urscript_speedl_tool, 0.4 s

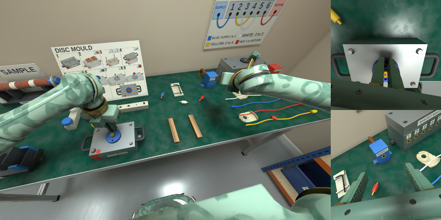R 289 315 438, 15 56 81, 98 1 -19, 77. L -219 400 229, 0 100 -1, 100 0 -2, 9. Base. Head -12 51. Camera 487, 0 78 63, 100 0 0

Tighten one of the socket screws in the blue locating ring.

speedl(in_tool([0.000, 0.000, 0.000, 0.00, 0.00, 0.00]), a=5) # right
rq_move(76) # right
speedl(in_tool([-0.002, 0.007, 0.000, 0.01, 0.00, 1.26]), a=5) # left
rq_move(255) # left
set_base([0.000, 0.000, 0.000])
set_head([0.00, 0.00])
